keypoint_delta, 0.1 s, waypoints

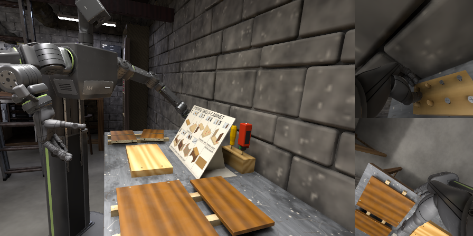R -265 176 501, 89 42 17, -41 91 -8, 81, tips 13 -10 103, 18 89 104, 3 90 105, -11 90 102, -24 88 86. L 127 362 1494, 4 100 3, -75 5 -66, 21, tips 13 -24 104, 20 -57 105, 5 -57 105, -8 -34 55, -18 -33 50. Base. Camera 406, 1 19 98, 100 -5 0

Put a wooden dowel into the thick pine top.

R501500501500499500500499499 L501498502496500495504500501t500503501i500500500m500500500r500501501l500500500 B500500500
